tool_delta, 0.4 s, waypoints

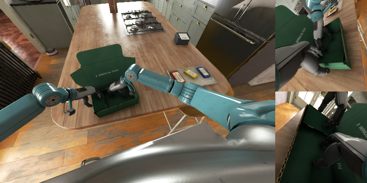R -124 537 345, 0 100 0, -100 0 8, 63, tips 15 8 124, 21 91 125, 4 82 124. L -239 486 279, 5 100 3, -56 5 -83, 53, tips 15 -13 125, 21 -80 125, 4 -81 125. Base. Head -18 55. Camera 1474, 0 82 58, 100 0 0

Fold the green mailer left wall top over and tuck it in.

R500494518503500500485t500510500i500493501m500500501 L488498515508476515490t500493500i500504500m500502500 B500500500
